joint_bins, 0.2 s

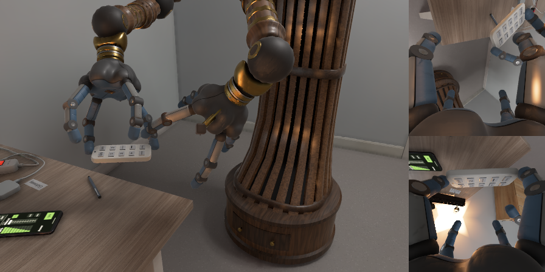R joints 24 55 -67 62 57 -51 -58, 958 -67 189, 50 41 -76, -4 89 45, 149, tips 0 -91 179, 115 4 176, 0 77 180, -77 0 180. L joints -32 73 107 61 -48 -91 103, 812 33 149, 2 -67 -74, 80 -44 41, 195, tips 0 110 179, 110 0 179, 0 -110 179, -110 0 179. Torso joints 449. Camera 1328 435 485, -74 -51 -44, -56 83 -2

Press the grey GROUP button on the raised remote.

128 128 128 128 128 128 128 174 128 128 128 128 128 128 128 128 128 128 128 128 128 128 128 128 128 128 128 255 128 128 128 128 128 128 128 128 128 128 128 128 128
